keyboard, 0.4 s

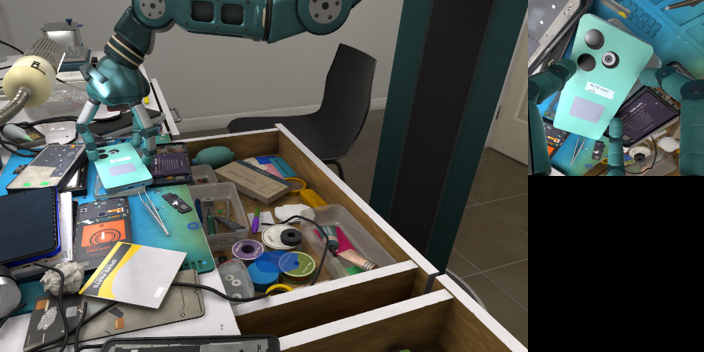R -242 299 640, -3 100 -2, 91 3 40, 81, tips 0 -56 155, 33 19 153, -46 26 153. Camera 425, 1 48 88, 100 -1 0

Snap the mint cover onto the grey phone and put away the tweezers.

> z38 thumb 0 -14 -2 index 23 14 0 middle -10 6 0
